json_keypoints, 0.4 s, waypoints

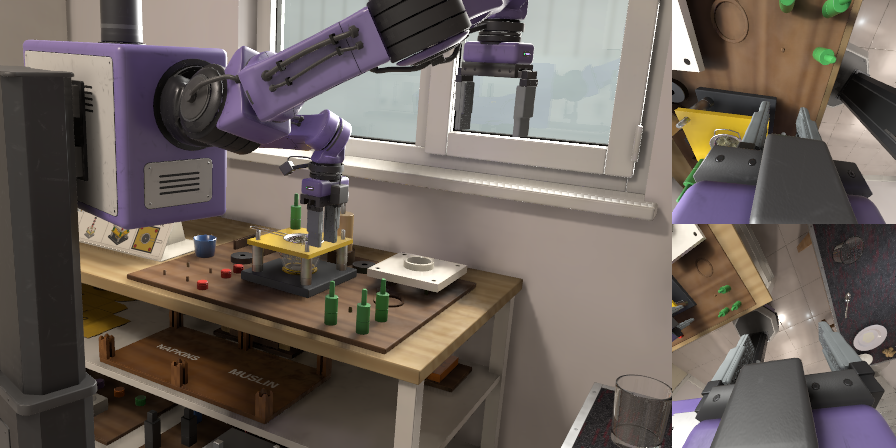R 450 -400 419, 0 0 -100, 0 -100 0, 94. L 450 -34 156, -1 0 -100, -99 -17 1, 40. Base. Camera -449 -992 515, 68 69 -24, 72 -69 4
{"right": {"points": [450.1, -399.6, 539.2, 450.4, -343.0, 419.1, 450.3, -457.0, 419.4]}, "left": {"points": [451.2, -34.2, 275.7, 420.3, -38.7, 156.0, 479.9, -28.6, 155.5]}, "base": [0.0, 0.0, 0.000]}

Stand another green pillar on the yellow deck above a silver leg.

{"right": {"points": [450.0, -399.6, 539.2, 450.3, -342.9, 419.1, 450.2, -456.9, 419.3]}, "left": {"points": [404.3, -116.3, 241.7, 373.2, -116.3, 121.9, 433.6, -116.4, 121.4]}}
